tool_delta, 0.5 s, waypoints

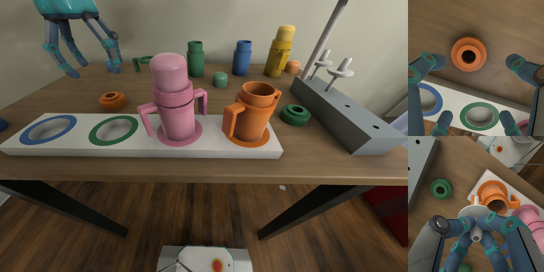R 139 -25 189, 0 100 0, -98 0 21, 7, tips 0 -10 122, 10 0 122, 0 11 122, -11 0 122. L -226 97 313, 0 100 0, 42 0 91, 86, tips 0 50 123, 50 0 123, 0 -50 123, -50 0 123. Base. Camera 1001, 0 71 71, 100 0 0

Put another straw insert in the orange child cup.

R507555555500501503493t500512493i484500491m500483490r517500490 L519503550499500511501t500500500i499500500m500500500r500500500
